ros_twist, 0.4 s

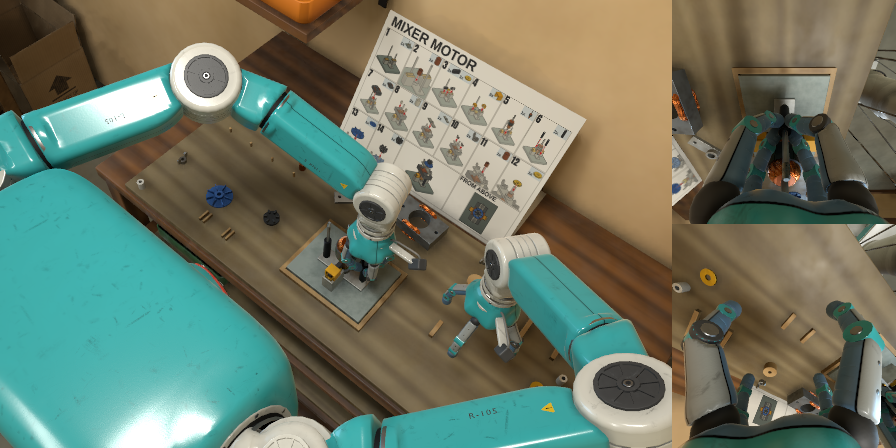R 437 -308 120, 1 0 -100, 9 100 0, 114, tips 0 -64 123, 64 0 123, 0 64 123, -64 0 123. L 415 -98 97, -1 1 -100, -70 -71 0, 8, tips 0 10 123, 10 0 123, 0 -11 123, -12 0 123. Base. Camera -55 -352 1034, 45 31 -84, 64 -77 6

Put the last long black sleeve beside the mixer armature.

right_twist: {linear: {x: 0.000, y: 0.000, z: 0.000}, angular: {x: 0.00, y: 0.00, z: 0.00}}
right_gripper: {position: 0.115}
right_thumb: {thumb_x: 0.000, thumb_y: 0.000, thumb_z: 0.000}
right_index: {index_x: 0.000, index_y: 0.000, index_z: 0.000}
right_middle: {middle_x: 0.000, middle_y: 0.000, middle_z: 0.000}
right_ring: {ring_x: 0.000, ring_y: 0.000, ring_z: 0.000}
left_twist: {linear: {x: 0.000, y: 0.000, z: -0.004}, angular: {x: 0.00, y: 0.00, z: 0.00}}
left_gripper: {position: 0.000}
left_thumb: {thumb_x: -0.001, thumb_y: 0.004, thumb_z: 0.002}
left_index: {index_x: 0.006, index_y: 0.000, index_z: 0.004}
left_middle: {middle_x: 0.002, middle_y: -0.005, middle_z: 0.004}
left_ring: {ring_x: -0.005, ring_y: -0.001, ring_z: 0.004}
cmd_vel: {linear: {x: 0.000, y: 0.000}, angular: {z: 0.000}}
